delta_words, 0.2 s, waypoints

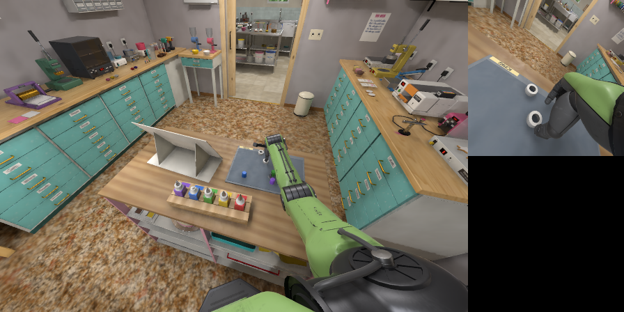R 192 647 628, 0 100 0, 28 0 96, 30, tips 15 16 124, 15 78 126, 6 44 75, -10 40 66. Base. Head -17 46. Camera 710, 0 72 70, 100 0 0

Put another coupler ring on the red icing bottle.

R left 3 down 19 ccw 1 close 1t500500500i500500500m500500500r500500499 B500500500
